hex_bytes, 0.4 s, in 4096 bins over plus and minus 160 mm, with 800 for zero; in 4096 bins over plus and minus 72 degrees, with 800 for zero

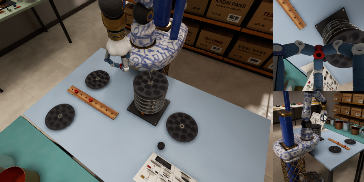R -74 432 431, 0 100 0, 100 0 -8, 15, tips 0 -15 132, 14 8 132, -13 7 132. Base. Camera 1515, -2 82 58, 100 3 0

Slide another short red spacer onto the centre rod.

757C5A6AD8098066CDFF0800800800800800800800800800800800800
